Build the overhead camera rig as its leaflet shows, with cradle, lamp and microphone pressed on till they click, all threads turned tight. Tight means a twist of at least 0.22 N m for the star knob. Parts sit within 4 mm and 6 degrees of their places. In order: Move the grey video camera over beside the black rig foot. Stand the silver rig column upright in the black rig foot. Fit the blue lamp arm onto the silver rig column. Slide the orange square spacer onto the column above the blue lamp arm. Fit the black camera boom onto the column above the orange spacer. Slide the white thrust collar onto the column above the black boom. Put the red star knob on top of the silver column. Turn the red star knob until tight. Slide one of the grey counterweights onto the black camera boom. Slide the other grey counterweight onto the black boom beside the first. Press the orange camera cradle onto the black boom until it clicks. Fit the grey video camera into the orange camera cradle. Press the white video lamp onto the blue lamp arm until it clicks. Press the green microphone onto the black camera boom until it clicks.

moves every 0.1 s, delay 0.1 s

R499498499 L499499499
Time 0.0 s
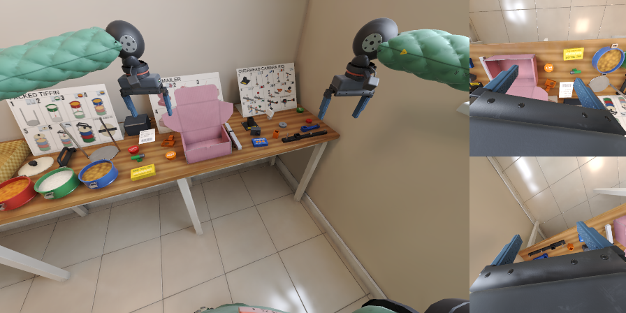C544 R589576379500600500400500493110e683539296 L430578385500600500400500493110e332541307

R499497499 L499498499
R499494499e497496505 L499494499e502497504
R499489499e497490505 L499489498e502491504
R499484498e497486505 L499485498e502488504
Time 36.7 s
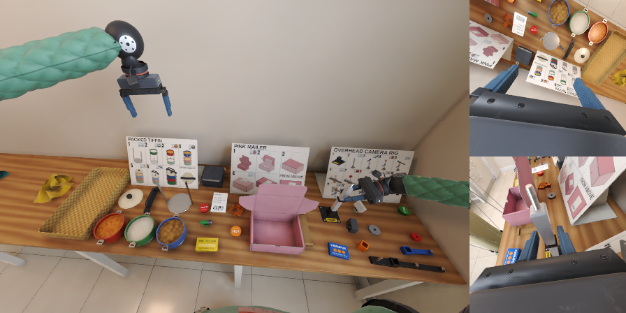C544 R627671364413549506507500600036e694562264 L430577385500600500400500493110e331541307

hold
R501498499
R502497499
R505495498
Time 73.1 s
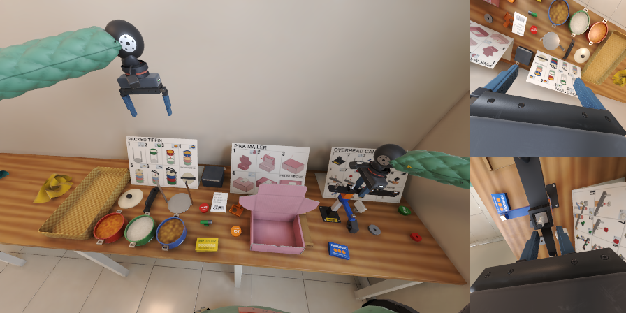C544 R639660362498600500508500600034e695558258 L430577385500600500400500493110e331541307

R499486499
R499478499
R500471499
R500466499
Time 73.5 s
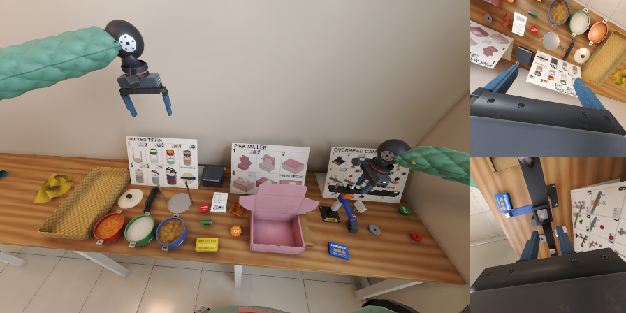C544 R639653362499600500508500600034e695557256 L430577385500600500400500493110e331541307

R499465498
R499469499
R499475499
R499483499
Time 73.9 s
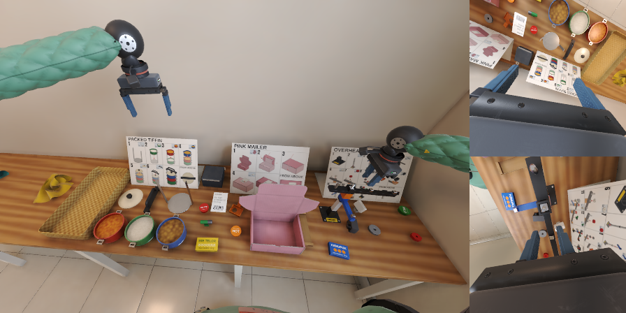C544 R639640362498600500508500600034e696555252 L430577385500600500400500493110e331541307

R499490499
hold
hold
hold
B500500497
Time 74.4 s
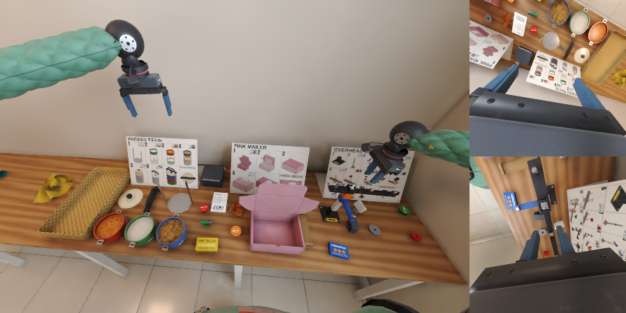C544 R639637362498600500508500600034e696554251 L430577385500600500400500493110e331541307

R499498499 B501499487
B502499474
B502498460
B502497449
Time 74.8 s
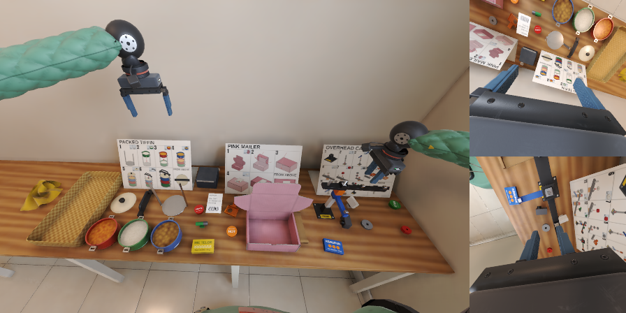C544 R640636362499600500508500600034e696554254 L430577385500600500400500493110e331541305

B503497440
B504496432
B504496427
B503496426
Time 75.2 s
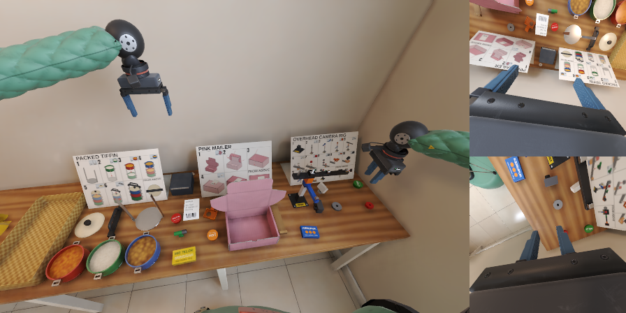C544 R640637362499600500508500600034e695554256 L430577385500600500400500493110e329541302

B503496428
B503496433
B503496439
B503497451
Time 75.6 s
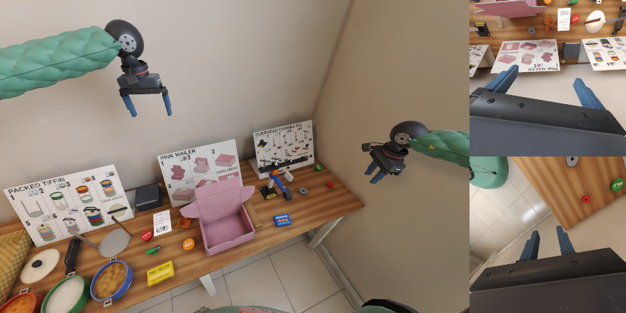C544 R639637362498600500508500600034e695554255 L430577385500600500400500493110e328541303

B502498463
B501499475
hold
hold
